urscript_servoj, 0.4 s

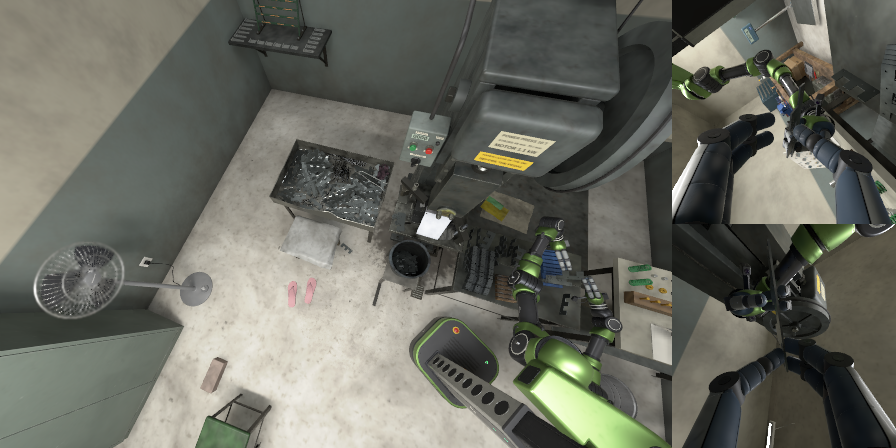R joints -13 21 72 89 -44 -128, 653 106 933, 6 85 51, -77 -28 57, 0, tips 0 -6 144, 12 6 146, -12 6 146. L joints 16 49 50 53 -110 -144, 635 200 929, -53 -84 -15, 58 -23 -78, 20, tips 0 19 145, 12 -18 147, -12 -18 147. Torso joints 472. Base. Camera -281 757 2167, 15 31 -94, 76 -64 -9
servoj([-0.2249, 0.3695, 1.2593, 1.5595, -0.7679, -2.2257]) # right
rq_move(255) # right
set_thumb([0.000, -0.006, 0.144]) # right
set_index([0.012, 0.006, 0.146]) # right
set_middle([-0.012, 0.006, 0.146]) # right
servoj([0.2810, 0.8634, 0.8772, 0.9232, -1.9217, -2.5157]) # left
rq_move(214) # left
set_thumb([0.000, 0.019, 0.145]) # left
set_index([0.012, -0.018, 0.147]) # left
set_middle([-0.012, -0.018, 0.147]) # left
set_torso([0.472])
set_base([0.000, 0.000, 0.0000])

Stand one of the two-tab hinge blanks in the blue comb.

servoj([-0.2235, 0.3684, 1.2609, 1.5601, -0.7692, -2.2257]) # right
set_thumb([0.000, 0.017, 0.130]) # right
set_index([0.012, -0.017, 0.133]) # right
set_middle([-0.012, -0.017, 0.133]) # right
servoj([0.2799, 0.7835, 1.0567, 0.8935, -1.9026, -2.4585]) # left
rq_move(232) # left
set_thumb([0.000, 0.014, 0.145]) # left
set_index([0.012, -0.013, 0.147]) # left
set_middle([-0.012, -0.013, 0.147]) # left
set_base([0.000, 0.000, 0.0001])
